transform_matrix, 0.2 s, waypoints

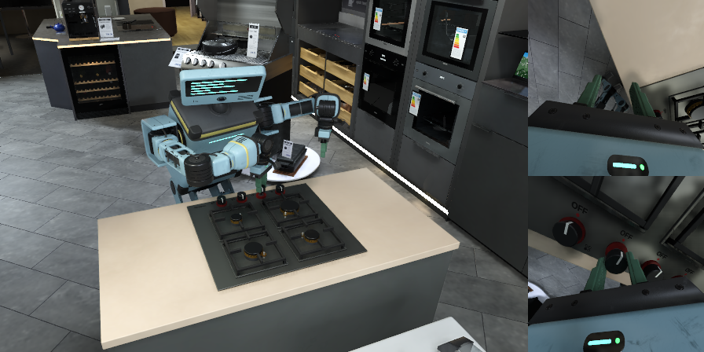R 349 59 920, 0 0 -100, 47 -88 0, 35. L 355 396 997, 1 -1 -100, 67 -74 1, 51. Base. Camera 1586 -764 1812, -72 49 -49, 56 83 0
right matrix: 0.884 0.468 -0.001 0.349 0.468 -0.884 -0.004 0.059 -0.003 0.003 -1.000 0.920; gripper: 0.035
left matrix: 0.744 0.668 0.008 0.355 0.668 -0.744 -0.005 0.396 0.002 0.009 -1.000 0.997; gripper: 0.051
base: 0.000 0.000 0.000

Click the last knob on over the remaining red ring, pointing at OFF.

right matrix: 0.884 0.468 0.000 0.349 0.468 -0.884 -0.004 0.058 -0.002 0.004 -1.000 0.908; gripper: 0.025
left matrix: 0.744 0.668 0.008 0.355 0.668 -0.744 -0.005 0.396 0.003 0.009 -1.000 0.997
